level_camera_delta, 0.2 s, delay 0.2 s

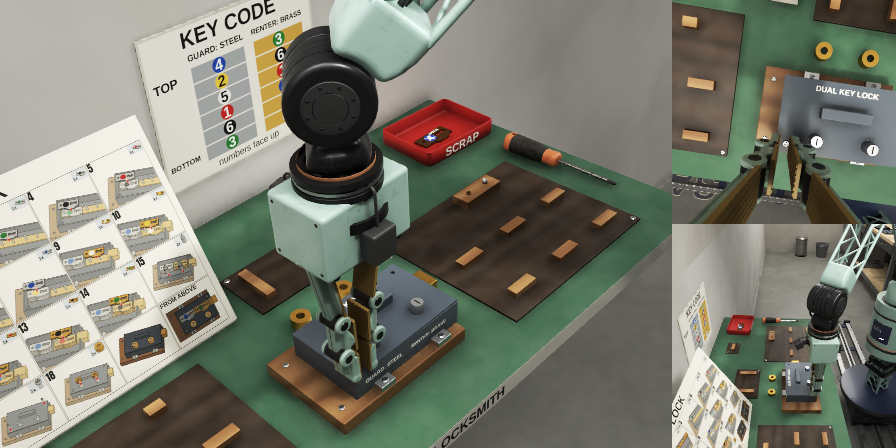R -31 670 668, 1 100 0, 72 -1 70, 13. Base. Camera 750, -5 59 81, 100 8 0

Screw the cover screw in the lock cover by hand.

R494500519500500500499 B500500502
